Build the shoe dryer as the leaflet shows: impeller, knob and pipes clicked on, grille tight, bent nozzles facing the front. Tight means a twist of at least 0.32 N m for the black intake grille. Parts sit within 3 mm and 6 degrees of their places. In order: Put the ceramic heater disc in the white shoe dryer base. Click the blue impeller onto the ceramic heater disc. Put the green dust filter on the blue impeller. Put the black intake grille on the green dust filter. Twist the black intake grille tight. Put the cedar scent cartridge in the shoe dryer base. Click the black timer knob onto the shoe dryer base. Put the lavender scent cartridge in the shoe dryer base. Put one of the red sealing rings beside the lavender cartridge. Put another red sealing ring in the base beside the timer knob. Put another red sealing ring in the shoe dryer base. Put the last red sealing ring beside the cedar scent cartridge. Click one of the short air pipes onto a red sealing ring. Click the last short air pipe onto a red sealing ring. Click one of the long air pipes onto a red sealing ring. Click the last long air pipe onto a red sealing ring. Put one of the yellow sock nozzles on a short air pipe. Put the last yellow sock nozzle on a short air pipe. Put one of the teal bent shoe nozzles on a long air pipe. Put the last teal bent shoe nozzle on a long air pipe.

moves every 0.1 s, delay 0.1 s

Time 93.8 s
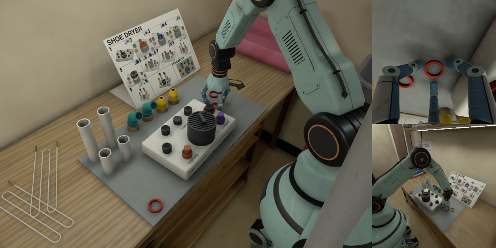C545 R531684466500600500421500439054t500466646i531518646m469518647e550551418

Rt500505500i497498500m504498500
Rt500505500i497498500m504498500
Rt500505500i497498500m504497500
Rt500505500i497498500m504497500
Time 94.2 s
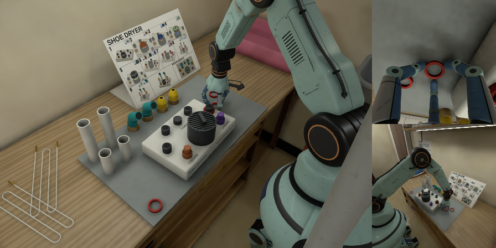C545 R531685466500600501421500439045t500472646i527516646m472517647e550551418

R501501499t500505500i497498500m504497500
Rt500499500i501500500m505497500
Rt500501500i500499500m501499500
R500500500t500504498i495497498m506497498
R501495500t500508497i491495497m509495496
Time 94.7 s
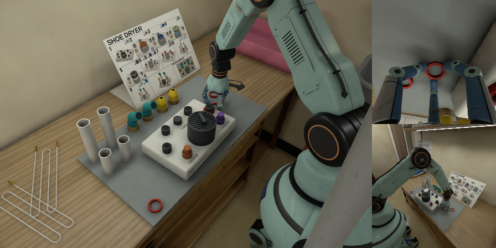C545 R531685466500600501421500439042t500474647i527515646m474515647e550551418

R500486500
R498473498500501500500
R494462494t500504499i495497499m505498499
R487460488500502500500i494497499
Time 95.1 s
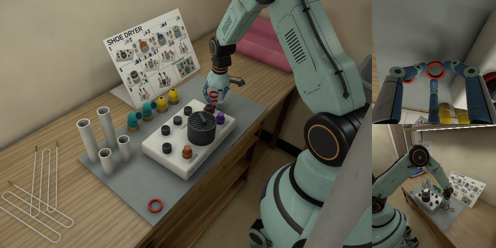C545 R531678465500600501421500439038t500476646i525514646m476514646e551547415

R479463481499503500500i494497498m505497499
R471470475499503500500t500505499i493496498m506496498
R466479471499504500500t500506498i492495497m507496497
R464487469499505500500m508496497
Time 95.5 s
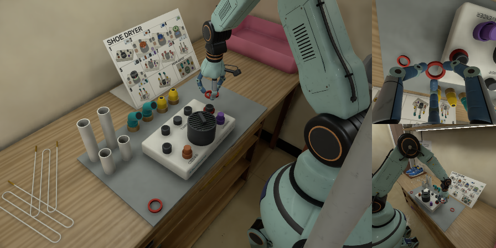C545 R522662458500600501418500442039t500476646i525515646m475514646e550537404

R464493469500505500500
R467500472500504500500t500505498i493496497m506497498
R473505477499503500500i492496497m507496498
R484508487499502501500i493496497m506497498
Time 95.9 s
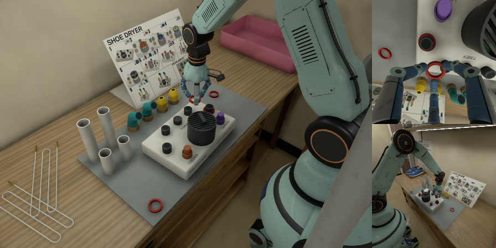C545 R507659444501600501415501448038t500476646i525514646m475514646e545534396

R493509494t500504498i494497498m505497498
R498506498i495497498
R500503500t500504499
Rm505498499
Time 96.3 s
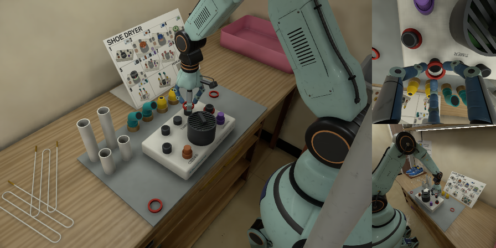C545 R502662441500600500414500450038t500476646i525515646m475514646e542536395

hold
R500500500
hold
hold
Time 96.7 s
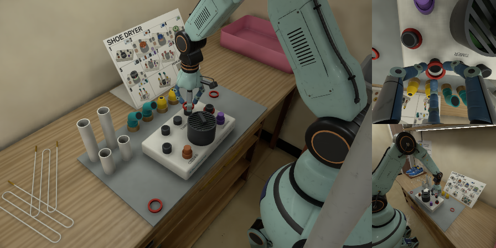C545 R502662441500600500414500450039t500476647i525515646m475514647e542536396

R499502501500500499500
R499504501499500498500
R499508501
R500512501
R500515500
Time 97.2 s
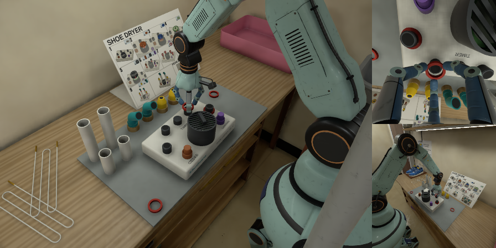C545 R502664441502600499414501450039t500476647i525515646m475514647e540538397

R500515500
R500511500
R500507500
hold
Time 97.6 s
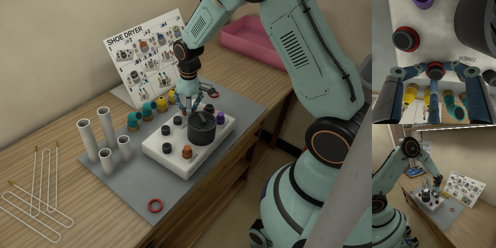C545 R502670441502600499414501450039t500476647i525515646m475514647e538541399

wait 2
R500501500t500502499i497498499m503499499
R500502500t500499500i499500500m501500500
R500501500t500498500i502501500m498501500
R500499500t500496500i504502500m496502500
R500494500t500487500i509505500m490506500
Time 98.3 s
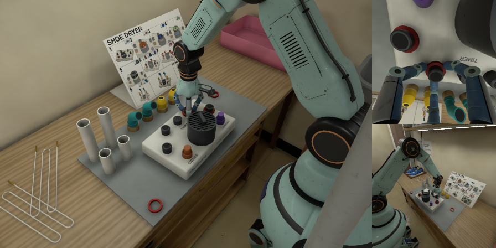C545 R502671441501600499414501450041t500475647i526515646m475515646e538541400

R500486500t500486500i510506500m490506500
R501475501t500490500i505503500m494503500
R503468503
R508472512500501500500
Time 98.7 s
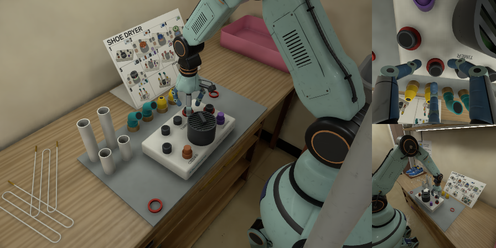C545 R502665441502600499414501450063t500461647i535520646m465520646e540538397

R514481523
R521493534500501500500
R525503539500501500500
R526510541500501500500m501500500
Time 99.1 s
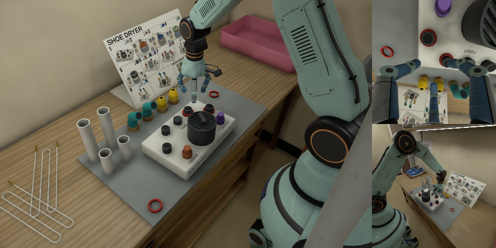C545 R508656451501600499413501451063t500461647i535520646m465520646e546535398

R526513541501501500500
R526516540501501500500
R525518539501501500500
R524522537501502500500
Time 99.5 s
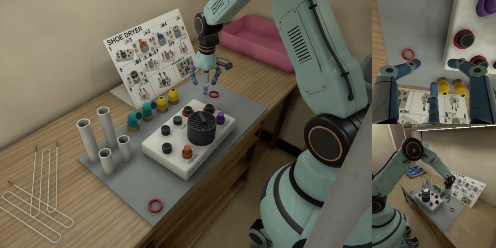C545 R520662469501600499412500452063t500461647i535520646m466520646e549542410

R523526535
R518529528
R512531519
R506525509
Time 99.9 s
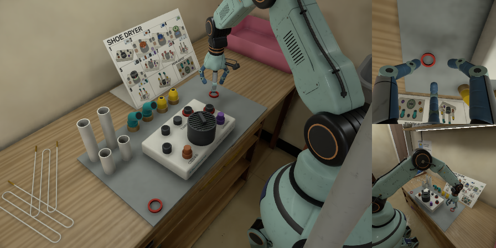C545 R529673483501600499411500453063t500461647i535520646m466520646e552554421

R501516503
R500508500
R500504500
hold
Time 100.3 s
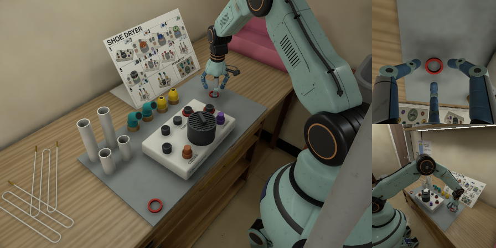C545 R531681486501600500411500453063t500461647i535520646m466520646e552559425

hold
hold
R499506499500501500500t500505500i496498500m504498500
R499511499
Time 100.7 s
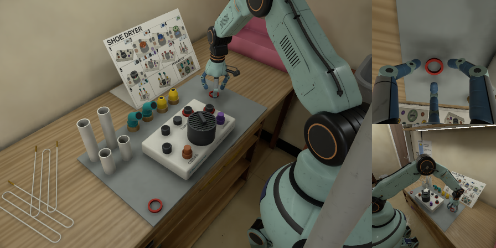C545 R531681486501600500411501454063t500461647i534520646m466520646e552560425

R500511500t500505500i496498500m504498500
R500507501500500501500t500505500i496498500m504497500
Rt500505500i496498500m504497500
Rt500505500i496498500m504498500
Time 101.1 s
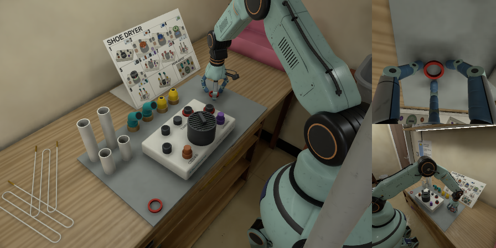C545 R531685486500600500411500454052t500467647i530517646m471517646e551562426

Rt500505500i496498500m504498500
Rt500506500i496498500m504498500
Ri496498500m504498500
Rt500506499i496498500m504498500
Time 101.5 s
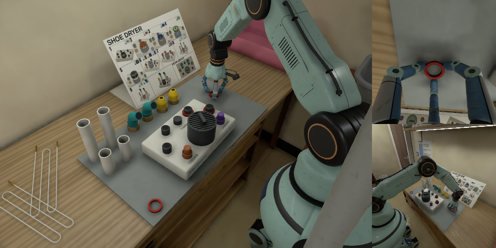C545 R531685486500600500411500454042t500472647i525515646m475514647e551562426

Rt500503499i499499500m502499500
Rt500506498i494496498m506496498
R500500499t500508497i492495497m508495497
R499494499
R498485498
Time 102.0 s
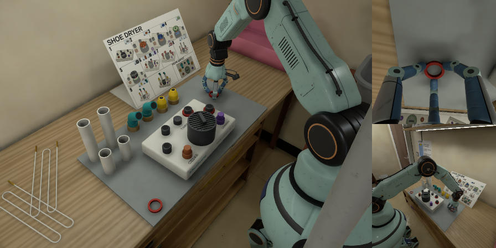C545 R531685486500600500411500454039t500473647i525515646m476514647e551562426

R493474490m508495497
R486467479500501500500
R479468469500502500500
R475475463499502499500
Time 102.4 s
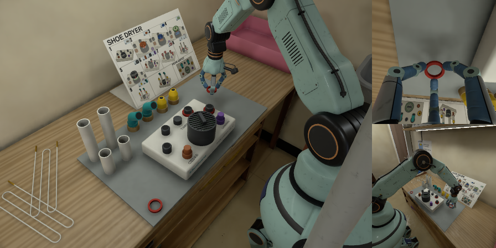C545 R526673480500600500411500455039t500473647i525515646m477514647e551553421

R472481460499502500500
R470484458499502500500
R471486457499502500500
R470488456499502500500
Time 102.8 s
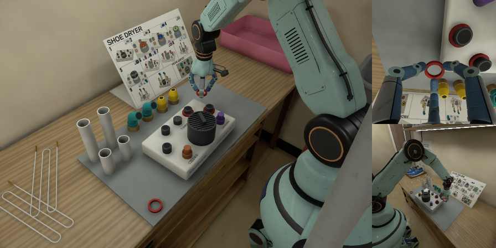C545 R514665462500600500409500458039t500473647i525515646m477514647e547543408

R470490456499503500500
R470492457
R470492457500502500500
R469493456500502500500
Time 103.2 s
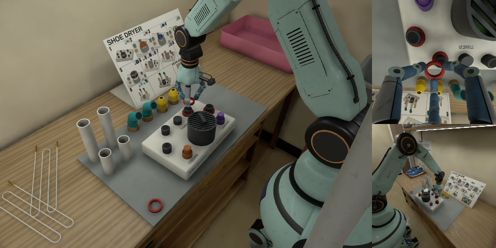C545 R501660442501600500408501461039t500473647i525515646m477514647e542537397

R470495456499502501500
R470497456499503501500
R473501460
R476506465499502500500
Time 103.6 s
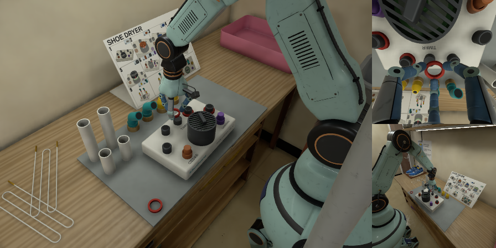C545 R488658423500600501406500465039t500473647i525515646m477514647e537534387

R484510477
R492510490
R497507497
R499504499
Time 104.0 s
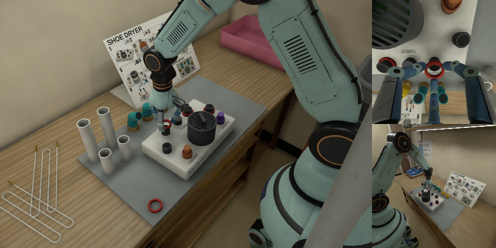C545 R482662415501600500406500466039t500473647i525515646m477514647e533535384

hold
hold
hold
hold
R501502501500500501500
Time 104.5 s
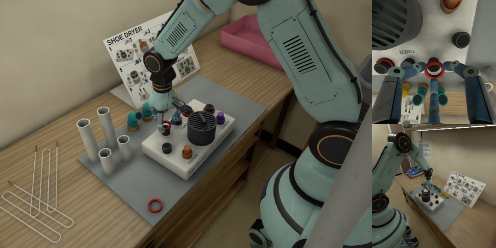C545 R482663415500600500406500466039t500473647i525515646m477514647e532536384

R502504502499500502500t500506498i491496496
R502508501
R501512500
R499514500
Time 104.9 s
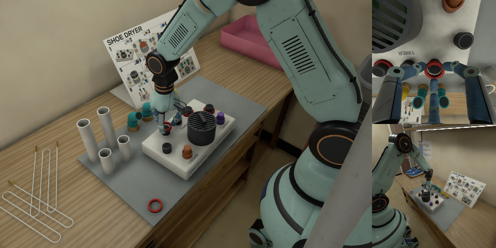C545 R482665415499600499406498466039t500473647i524515646m476514647e532536385

R499515500i493495497m508495496
R500512500
R500506500
R501503500
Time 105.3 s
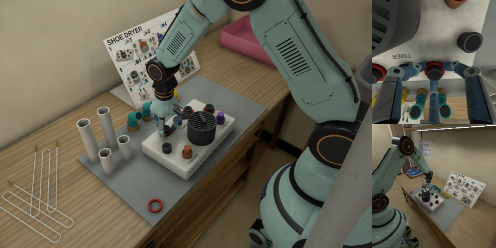C545 R482671415499600499406498466039t500473647i524515646m477514646e529540387

hold
hold
R500501500t500504499i494497498m506496498
R500502500t500501500i498499500m502499500
Rt500499500i501500500m499500500
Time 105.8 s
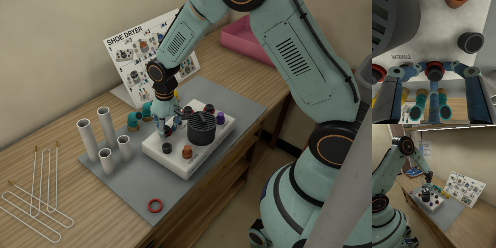C545 R482671415499600499406498466039t500474646i524515646m477514646e529540387

R500499500t500496500i503501500m497501500
R500494500t500494500i504502499m496502499
R500486500t500487500i510505500m490505500
R500476499t500490500i507504500m492504500
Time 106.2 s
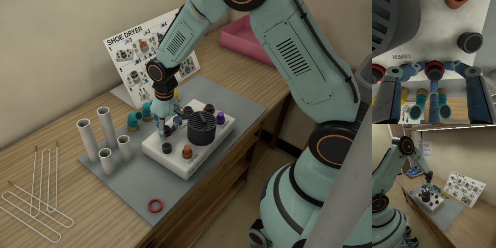C545 R482670415499600499406498466045t500470646i527516646m474515646e529539387

R499468496
R499471484
R498481471500499499500
R496491460
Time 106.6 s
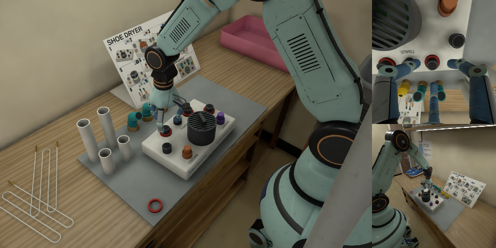C545 R482658412498600499406498466062t500460647i534520646m467519646e535533382

R495499452
R496504450500499500500
R496508450
R496510451499499500500
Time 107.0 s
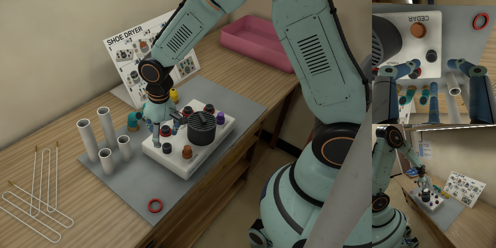C545 R480657392499600500406499465062t500460647i534520646m466519646e535529372

R495512451499498499500
R496514452
R496517453
R496521454500499500500
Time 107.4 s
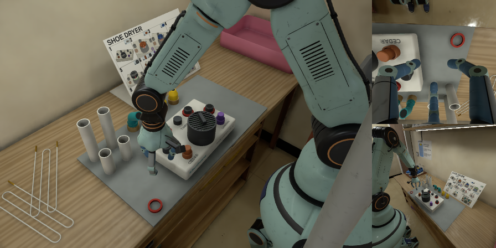C545 R478662371500600500407500463062t500460647i534520646m466519646e531530364

R496525458
R497529469499499500500
R499531480
R500525491
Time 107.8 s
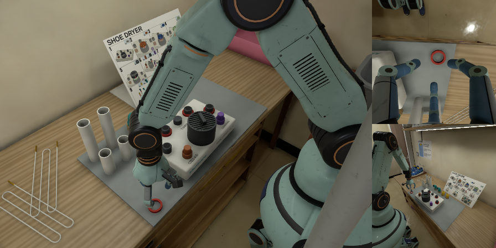C545 R477673353501600500408501462062t500460647i534520646m466519646e522536356

R500516497
R500508500
R500505500
hold
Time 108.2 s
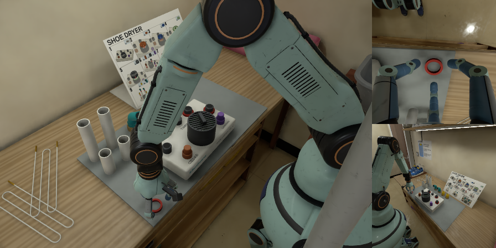C545 R477681351501600500408501462062t500460647i534520646m466519646e517541355

hold
hold
R500505501t500505500i497498500m504498500
R500509501
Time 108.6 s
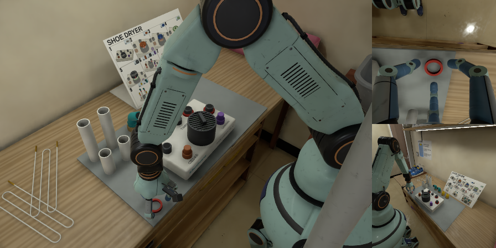C545 R477682351500600500408500462062t500460647i534520646m466519646e517541355

R499509501t500505500
R499506500t500505500i497498500m504498500
R500503500t500505500i497498500
Rt500505500i497498501m503498501
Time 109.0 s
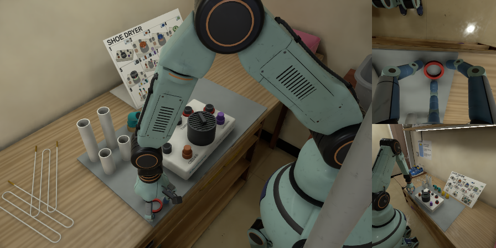C545 R476685351501600500408500462052t500467647i530518646m470517646e514544355

Rt500505500i497498500m504498500
Rt500505500i497498500
Rt500505500i496498500m504497500
Rt500505500i496498500
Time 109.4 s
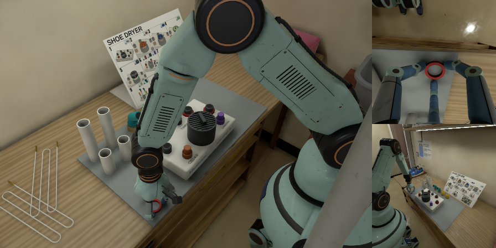C545 R476685351500600500408500462045t500473647i527516646m472516646e514544355

Rt500500499i501500500m504498500
Rt500499500i501500500m504498500
R500500500m505497500
R501495500
R501487501t500501500i499499500m501499500
